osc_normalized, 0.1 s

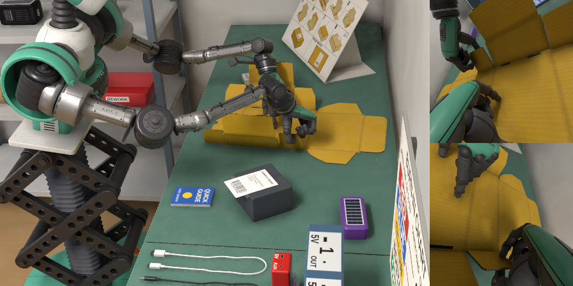R 673 -1 34, 5 -19 -98, 61 78 -12, 1, tips 17 33 106, 19 56 107, 7 43 73, -10 40 65, -21 39 59. L 586 176 16, 0 -1 -100, -36 93 -1, 55, tips 15 1 125, 15 -94 126, 6 -44 74, -10 -40 66, -21 -39 60. Base. Camera 707 -1509 982, -15 84 -53, 99 13 -8

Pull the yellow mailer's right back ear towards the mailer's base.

[0.000, 0.000, 0.000, 0.000, 0.000, 0.000, 0.99, 0.000, 0.000, 0.000, 0.000, 0.000, 0.000, 0.000, 0.001, -0.010, 0.000, 0.003, -0.007, 0.003, 0.000, -0.006, 0.000, 0.000, 0.000, 0.000, 0.000, 0.000, -0.06, 0.000, 0.000, 0.000, -0.004, 0.022, 0.004, 0.000, 0.000, 0.000, 0.000, 0.000, 0.000, 0.000, 0.000, 0.000, 0.000, 0.000, 0.000]
